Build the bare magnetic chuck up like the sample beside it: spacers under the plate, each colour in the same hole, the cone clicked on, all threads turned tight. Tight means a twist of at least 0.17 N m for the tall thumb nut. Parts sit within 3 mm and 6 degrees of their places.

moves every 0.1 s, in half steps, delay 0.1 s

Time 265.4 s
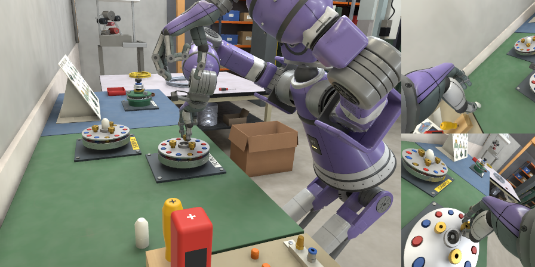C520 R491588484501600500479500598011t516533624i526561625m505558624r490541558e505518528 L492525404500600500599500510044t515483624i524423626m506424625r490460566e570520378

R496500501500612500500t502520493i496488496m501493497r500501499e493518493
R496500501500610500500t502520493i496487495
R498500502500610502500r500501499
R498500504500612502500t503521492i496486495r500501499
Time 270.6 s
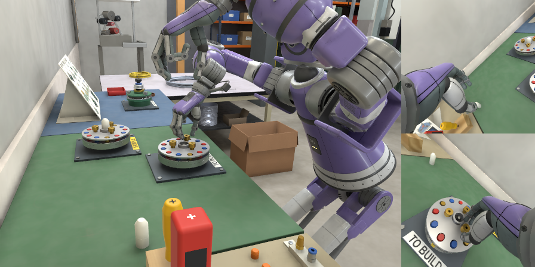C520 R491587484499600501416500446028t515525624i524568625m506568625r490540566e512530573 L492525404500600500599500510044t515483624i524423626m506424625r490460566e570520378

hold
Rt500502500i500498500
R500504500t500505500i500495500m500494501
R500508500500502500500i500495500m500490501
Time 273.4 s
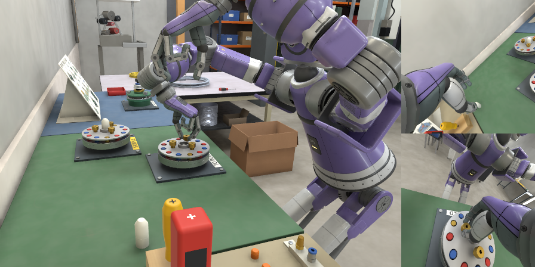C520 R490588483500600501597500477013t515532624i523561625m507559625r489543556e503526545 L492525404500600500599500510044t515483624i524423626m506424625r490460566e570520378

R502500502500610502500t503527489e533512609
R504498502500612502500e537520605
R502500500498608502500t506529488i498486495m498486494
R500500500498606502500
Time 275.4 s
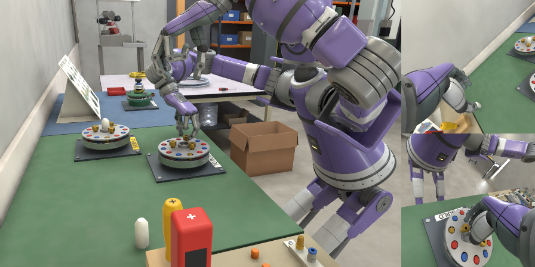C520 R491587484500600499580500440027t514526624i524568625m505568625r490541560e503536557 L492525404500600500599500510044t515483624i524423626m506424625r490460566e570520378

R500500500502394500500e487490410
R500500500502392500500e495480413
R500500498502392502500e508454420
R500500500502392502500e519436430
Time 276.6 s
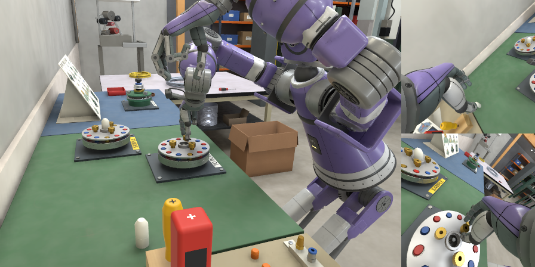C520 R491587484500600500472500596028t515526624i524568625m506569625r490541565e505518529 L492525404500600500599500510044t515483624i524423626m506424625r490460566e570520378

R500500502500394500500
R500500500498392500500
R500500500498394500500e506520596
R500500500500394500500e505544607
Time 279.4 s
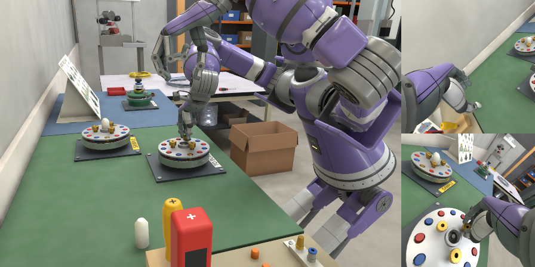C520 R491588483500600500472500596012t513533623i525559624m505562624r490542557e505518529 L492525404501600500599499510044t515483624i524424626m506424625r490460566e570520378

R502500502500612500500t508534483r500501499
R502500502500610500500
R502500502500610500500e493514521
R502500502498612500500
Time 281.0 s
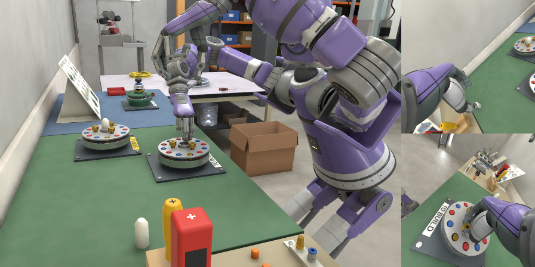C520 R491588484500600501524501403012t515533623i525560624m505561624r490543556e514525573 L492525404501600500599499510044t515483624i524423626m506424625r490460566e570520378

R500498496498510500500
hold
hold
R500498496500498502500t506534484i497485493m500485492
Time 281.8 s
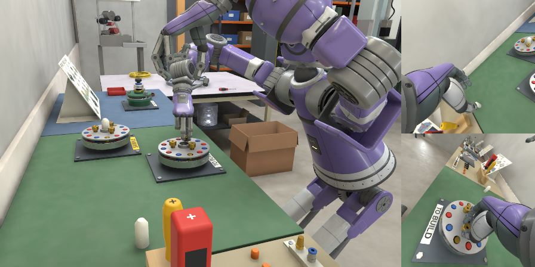C520 R491588484501600500505500400016t515530624i524561625m505562624r490543556e515524574 L492525404500600500599500510044t515483624i524424626m506424625r490460566e570520378

R498494500500434500500t500500499i500502499m500502499
R498498500500406500500t500499499i500504500m500504500
R498500498498392500500t500495500i500505501m501504501r500498504
R500500498498392500500i500505501r500499505
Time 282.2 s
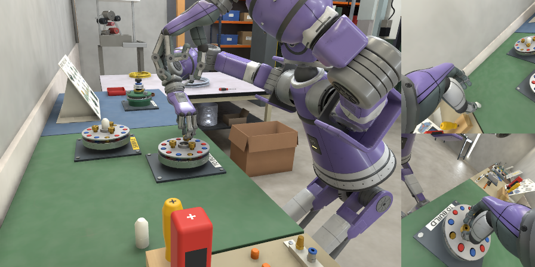C520 R491587484500600501555501416020t515529623i524564624m505565624r490543556e508533569 L492525404500600500599500510044t515483624i524423626m506424625r490460566e570520378

R500500500498390498500t500497501m501502501r500499505
R500500500500392498500r500499505e472500402
R500502498500392500500m500501500r500499505
R500500498500392500500m500501500r500499504e489492412
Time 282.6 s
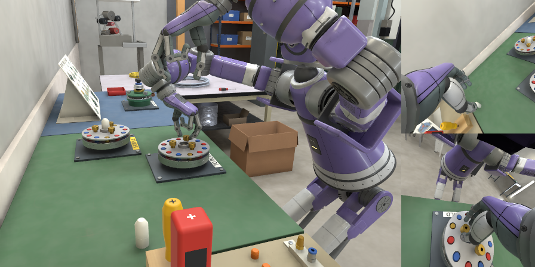C520 R491587484500600500598500481028t515525624i524568625m506567625r490541563e501536550 L492525404501600500599499510044t515483624i524423626m506424625r490460566e570520378

R500500498500392500500e498472415
R500498498500392502500e512444423
R500498500502390502500e519438432
R500498500502390500500e523440442
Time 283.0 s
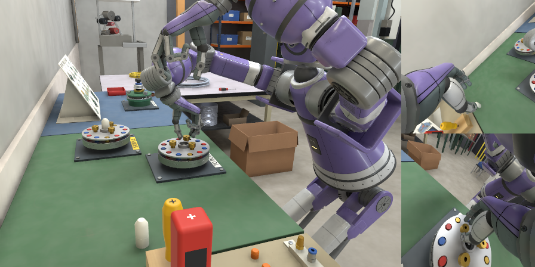C520 R491587483500600499582501557028t515525624i524568625m506568625r490541566e500530533 L492525404501600500599499510044t515483624i524423626m506424625r490460566e570520378

R500500500502394500500e520456466
R500500500500394500500
R500500502500392500500
R500500500500392500500e508478517
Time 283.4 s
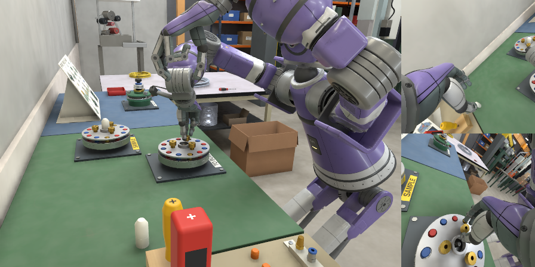C520 R491587484500600500517500599028t515525624i524568625m506568625r490541566e504521526 L492525404501600500599499510044t515483624i524423626m506424625r490460566e570520378

R502500500500394500500
R502498500500392500500
R500500500500394500500e507486559
R500500500498392500500
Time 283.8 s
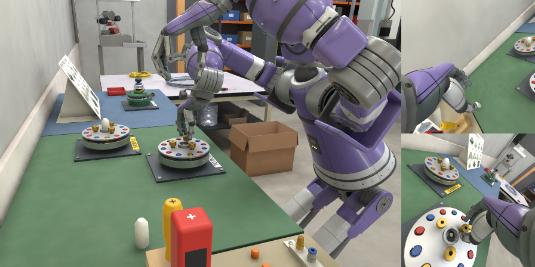C520 R491587484500600500440500580028t515525624i524568625m506568625r490541566e506517532 L492525404500600500599500510044t515483624i524423626m506424625r490460566e570520378

R500500500498396500500
R500500500500396500500e502534599
R500500500500394500500
R500500502498396498500
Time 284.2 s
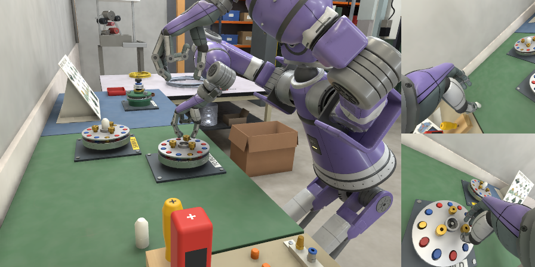C520 R491587483500600500401500514028t515525624i524568625m506568625r490541566e507519550 L492525404500600500599500510044t515483624i524423626m506424625r490460566e570520378

R500500502498394498500
R500500502498400500500
R498500502498436502500
hold
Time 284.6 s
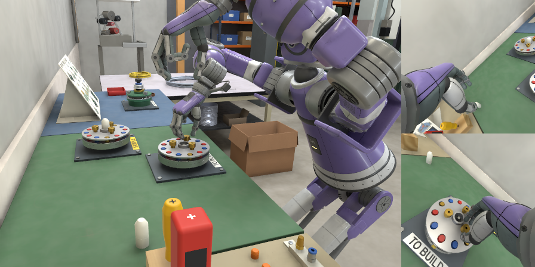C520 R491587484499600500417500444028t515525624i524568625m506568625r490541566e511528571 L492525404500600500599500510044t515483624i524423626m506424625r490460566e570520378

hold
hold
hold
hold
R500502500500500498500
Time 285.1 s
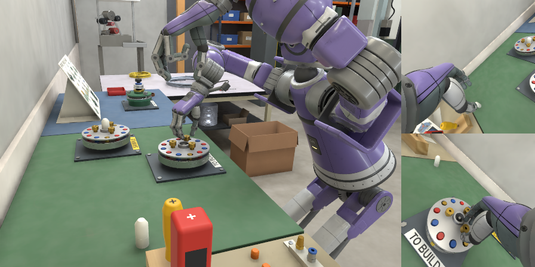C520 R491587484500600500419499441028t515525624i524568625m506568625r490541566e513530574 L492525404500600500599500510044t515483624i524423626m506424625r490460566e570520378

hold
hold
hold
R500506500t500505500i500496500m500495500
R500510500500502500500
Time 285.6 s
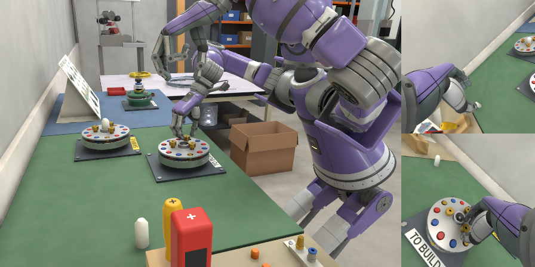C520 R491587484500600500419500441028t515525624i524568625m506568625r490541566e513530574 L492525404500600500599500510044t515483624i524423626m506424625r490460566e570520378

R500508500500504500500i500496500m500495500
Rt500504500i500496500m500495500
R500500500500502500500t500504500i500496500m500495500
R500502500500510500500t500499500i500495500m501500500
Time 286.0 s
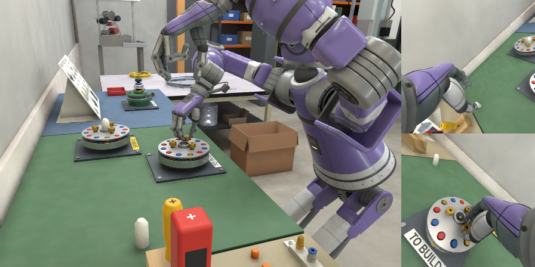C520 R491588484500600500418500442019t515530624i524564625m506563625r490541566e512531574 L492525404500600500599500510044t515483624i524424626m506424625r490460566e570520378

R500502500502548500500i500497500
R500502500502588498500t500505499i499499500m500497499e469466422
R500502500502606500500t501510498i499497499m499494498r500500497
R500502502502612502500t501512497i499496498m499493497e471464390
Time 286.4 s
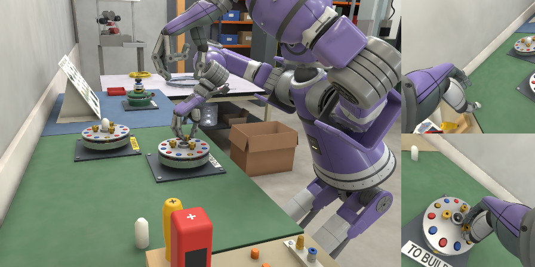C520 R491588484501600500407501463018t515529624i524561626m507563626r490541566e509527566 L492525404500600500599500510044t515483624i524423626m506424625r490460566e570520378

R500500502502610502500i499495498m500493498r500500497
R500500502502610500500r500500497
R500500500502610500500m500494498e498476405
R500500500502612500500t501511497r500500497e507470414
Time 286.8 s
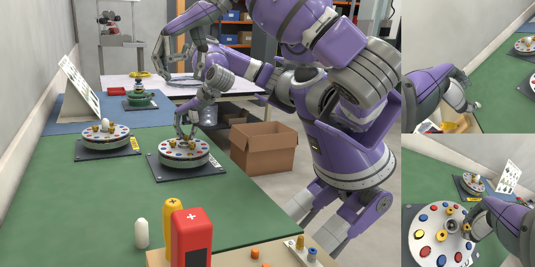C520 R491588484501600499414501551016t515530624i524561625m507561626r490541562e504523544 L492525404501600500599499510044t515483624i524423626m506424625r490460566e570520378

R500500500502610500500e509478427
R500500500502612500500r500501497
R500500500500610500500e497512463
R500500500500610500500
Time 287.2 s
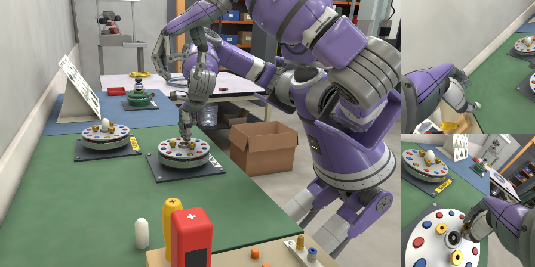C520 R491588484500600500480500598015t512531624i524561625m507561626r490541559e505519528 L492525404500600500599500510044t515483624i524423626m506424625r490460566e570520378

R500500500502610500500t505509498i499496499r500501498
R500500502502608500500t505510498e493516507
R500502502500608500500i499495499r500501499
R500500502500610500500
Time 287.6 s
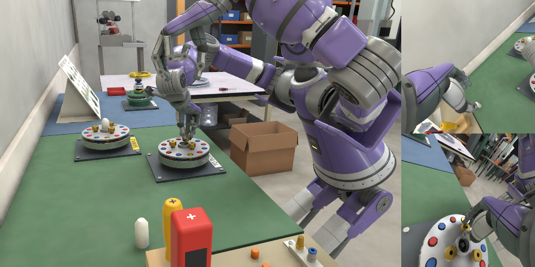C520 R491588484500600500557500582015t513531624i524561625m506561625r490542556e503523526 L492525404500600500599500510044t515483624i524423626m506424625r490460566e570520378

R500500502500610500500i499495498
R500500502500612500500
R500500502500608502500
R500500502500608502500e508508594
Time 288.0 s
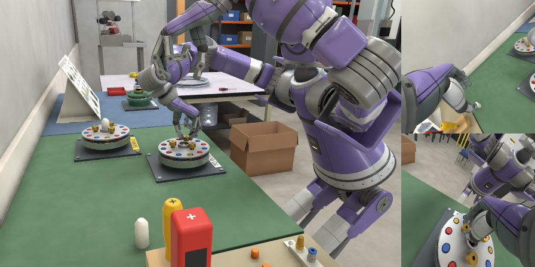C520 R491588484500600500597500523015t514531624i524561625m506560625r490543556e502525537 L492525404500600500599500510044t515483624i524423626m506424625r490460566e570520378

R502500502500608500500
R502500502498610500500e525516610
R502500502498610502500e531522609
R502500502498608502500e538514597
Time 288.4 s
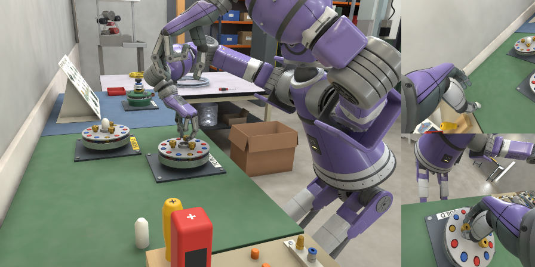C520 R491588484500600501577500437015t514531625i524561625m506560625r490543556e506526557 L492525404500600500599500510044t515483624i524423626m506424625r490460566e570520378

R500502500500608502500e543496578
R500502500500602502500
R502500500496564501500
hold
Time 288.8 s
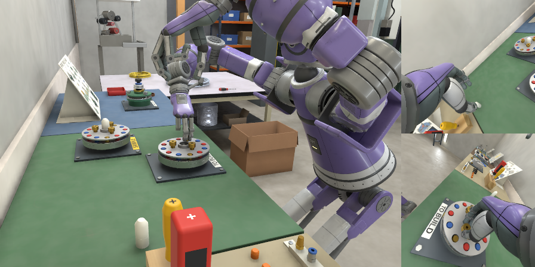C520 R491588484500600501510501401015t515531625i524561625m506561625r490543556e514525573 L492525404500600500599499510044t515483624i524423626m506424625r490460566e570520378

hold
R500500500500500500500t502507498i499498500m500496499
hold
Rr500500501
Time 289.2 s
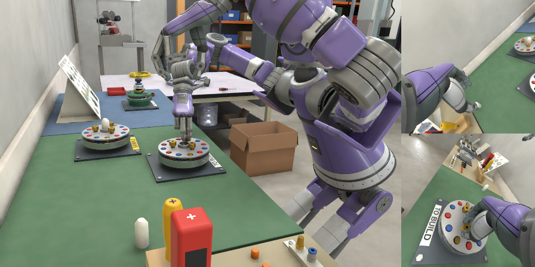C520 R491588484500600499499499400015t515531625i524561625m506561626r490543556e516524575 L492525404500600500599499510044t515483624i524423626m506424625r490460566e570520378

Rt501506498
R502498500500494500500t500502499i500499499m500498499
R502498500500488500500t500499500i500501500m500501500r500500499
R500496500502478500500t500499500i500502500r500500499e486528498
R500492500500466500500t500498500i500502500m500502500e478546495
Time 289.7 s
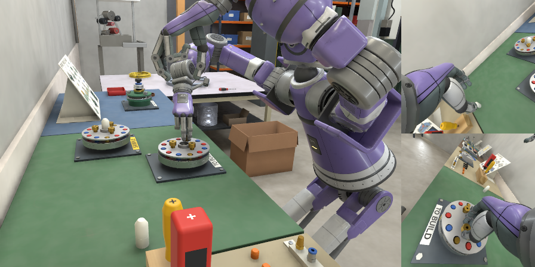C520 R491588484500600500503500400017t515530624i524562625m506562626r490543557e515524575 L492525404501600500599499510044t515483624i524423626m506424625r490460566e570520378

R500494500500438500500t500498500i500503500m500502500e468548478
R500498500500412500500t500495500i500505500m500506499r500500501
R500500498500400500500t500496500r500499505
R500500498500396500500t500498500r500497506
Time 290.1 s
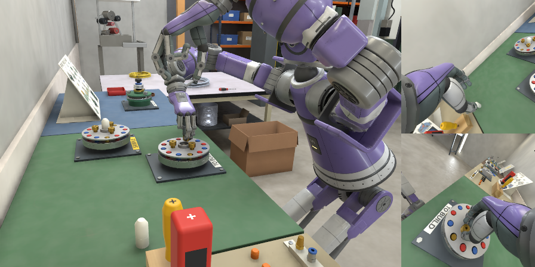C520 R491587484500600500545500411023t515527624i524565625m506565626r490543556e509533570 L492525404500600500599500510044t515483624i524423626m506424625r490460566e570520378

R500500500500396500500m500501500r500498507e463508409
R500502500500394500500r500499505e471498406
R498502498502396500500m500499500
R498500498502394500500r500500502e486492405
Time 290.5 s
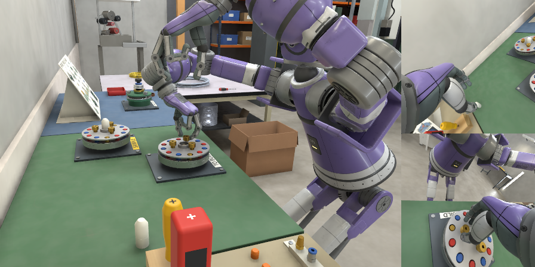C520 R491587484500600499594499467028t515525624i524568625m506569625r490540564e501536552 L492525404500600500599500510044t515483624i524423626m506424625r490460566e570520378

R500500498502394502500e495480415
R500500500502394502500e506458422
R500500500502396502500e519436432
R498498500502396502500e524434440
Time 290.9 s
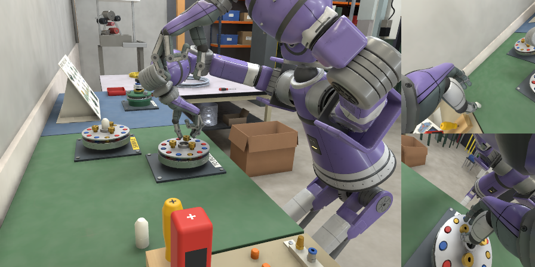C520 R491587484501600499590500543028t515525624i524568625m506568625r490540566e500532534 L492525404500600500599500510044t515483624i524423626m506424625r490460566e570520378

R498498502502396502500e523446461
R500500502500396502500
R500500500500396500500
R500498500500398500500e509478511
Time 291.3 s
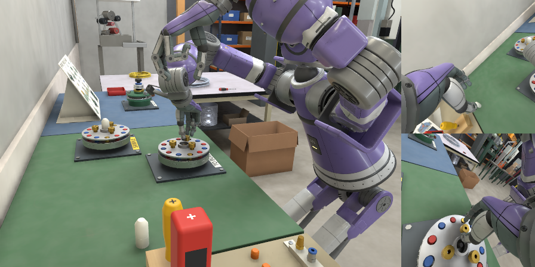C520 R491587484500600500534500594028t515525624i524568625m506568625r490540566e504521526 L492525404501600500599499510044t515483624i524423626m506424625r490460566e570520378

R500500500500396500500
R500500500500396500500
R500500500500398500500e508482549
R500500500498398500500
